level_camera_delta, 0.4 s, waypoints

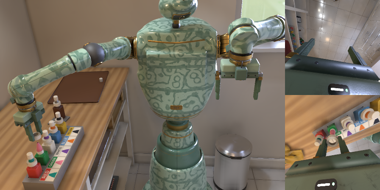R -458 682 947, 0 100 -1, 38 1 92, 35. L 276 506 865, 0 100 0, 99 0 -12, 110. Base. Camera 1746, -3 49 87, 100 6 0

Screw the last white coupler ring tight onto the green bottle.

R499509498500500500494 L500500500 B500500500
